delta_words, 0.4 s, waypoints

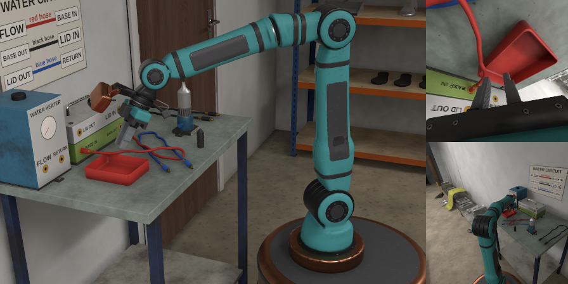R -284 642 1586, -46 87 -18, 46 5 -89, 25. Camera 721, -1 38 93, 100 2 0

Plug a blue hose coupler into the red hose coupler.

R right 44 near 10 tipaway 1 ccw 28 tipright 4
